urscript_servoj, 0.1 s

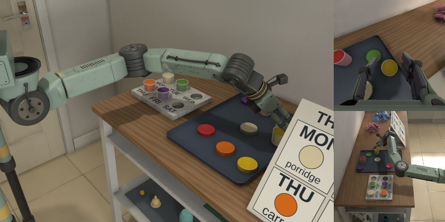R joints -17 95 81 80 -59 -72 126, 933 -268 94, 67 -16 -72, -22 -98 1, 63. Torso joints 618. Base. Camera 293 -852 629, 33 77 -54, 92 -40 0
servoj([-0.2988, 1.6518, 1.4179, 1.3984, -1.0284, -1.2506, 2.2020])
rq_move(122)
set_torso([0.618])
set_base([0.000, 0.000, 0.0000])

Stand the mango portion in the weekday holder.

servoj([-0.3027, 1.6413, 1.4368, 1.4068, -1.0175, -1.2348, 2.1878])
set_torso([0.620])
set_base([0.000, 0.000, 0.0002])
